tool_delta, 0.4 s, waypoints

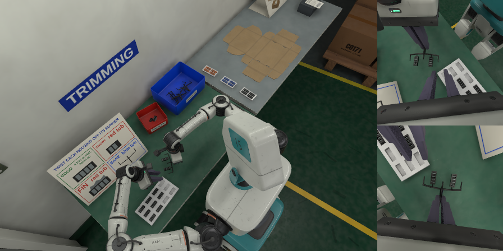R -116 1284 476, 0 100 0, -28 0 96, 6. L -203 1254 380, 41 89 21, 46 0 -89, 23. Base. Camera 2141, -4 88 47, 100 4 0

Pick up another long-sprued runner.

R515481499501501480494 L523499516500501501500 B500500500
